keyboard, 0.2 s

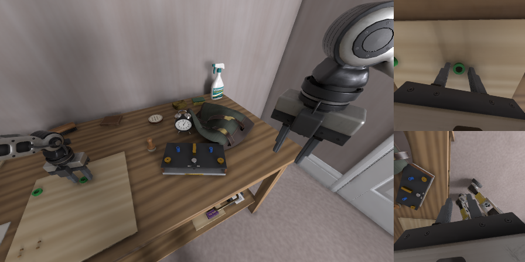R 199 229 203, 0 100 0, 71 0 -71, 34. L -464 510 311, 0 100 0, 97 0 24, 42. Base. Head 6 40. Camera 1314, 0 64 77, 100 0 0

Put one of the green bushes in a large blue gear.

L> f3
